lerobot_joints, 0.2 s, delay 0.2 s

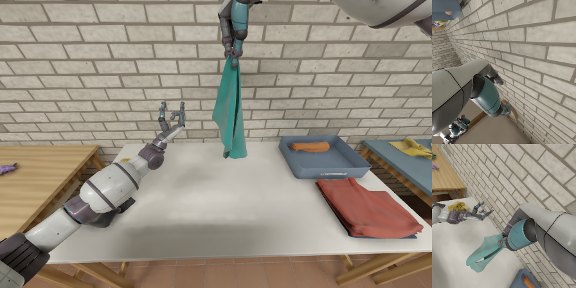R joints 124 39 -70 104 -92 87 -142, 655 -48 1427, -1 0 -100, 87 50 -1, 0, tips 24 48 155, 24 69 156, 9 55 81. L joints 54 41 -46 92 50 32 -146, 842 204 1202, 47 5 88, -47 86 21, 37, tips 22 -25 153, 22 -111 157, 9 -54 91. Torso joints 516. Base. Head 0 38. Camera 176 0 1501, 79 0 -62, 0 -100 0
{"right_j1.pos": 123.9, "right_j2.pos": 39.2, "right_j3.pos": -69.6, "right_j4.pos": 104.5, "right_j5.pos": -92.2, "right_j6.pos": 87.0, "right_j7.pos": -142.2, "right_grip.pos": 0, "right_thumb_x.pos": 24.4, "right_thumb_y.pos": 47.7, "right_thumb_z.pos": 154.6, "right_index_x.pos": 24.5, "right_index_y.pos": 69.2, "right_index_z.pos": 156.2, "right_middle_x.pos": 8.8, "right_middle_y.pos": 55.1, "right_middle_z.pos": 80.9, "left_j1.pos": 54.2, "left_j2.pos": 41.3, "left_j3.pos": -45.9, "left_j4.pos": 92.2, "left_j5.pos": 50.4, "left_j6.pos": 32.4, "left_j7.pos": -145.7, "left_grip.pos": 31, "left_thumb_x.pos": 21.6, "left_thumb_y.pos": -25.2, "left_thumb_z.pos": 153.0, "left_index_x.pos": 21.7, "left_index_y.pos": -111.1, "left_index_z.pos": 157.2, "left_middle_x.pos": 8.5, "left_middle_y.pos": -54.4, "left_middle_z.pos": 91.1, "t1.pos": 516.0, "forward.pos": 0.0, "left.pos": 0.0, "turn_left.pos": 0.0, "pan.pos": -0.1, "tilt.pos": 38.0}

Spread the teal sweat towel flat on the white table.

{"right_j1.pos": 123.9, "right_j2.pos": 39.2, "right_j3.pos": -69.6, "right_j4.pos": 104.5, "right_j5.pos": -92.2, "right_j6.pos": 87.0, "right_j7.pos": -142.2, "right_grip.pos": 0, "right_thumb_x.pos": 22.1, "right_thumb_y.pos": 59.3, "right_thumb_z.pos": 151.1, "right_index_x.pos": 26.2, "right_index_y.pos": 58.5, "right_index_z.pos": 153.3, "right_middle_x.pos": 8.8, "right_middle_y.pos": 55.2, "right_middle_z.pos": 80.9, "left_j1.pos": 54.3, "left_j2.pos": 39.2, "left_j3.pos": -49.4, "left_j4.pos": 90.6, "left_j5.pos": 34.9, "left_j6.pos": 40.8, "left_j7.pos": -156.2, "left_grip.pos": 26, "left_thumb_x.pos": 21.5, "left_thumb_y.pos": -31.2, "left_thumb_z.pos": 153.2, "left_index_x.pos": 21.5, "left_index_y.pos": -108.9, "left_index_z.pos": 154.8, "left_middle_x.pos": 8.5, "left_middle_y.pos": -54.4, "left_middle_z.pos": 92.7, "t1.pos": 516.2, "forward.pos": 0.1, "left.pos": -0.1, "turn_left.pos": 0.0, "pan.pos": -0.1, "tilt.pos": 38.0}
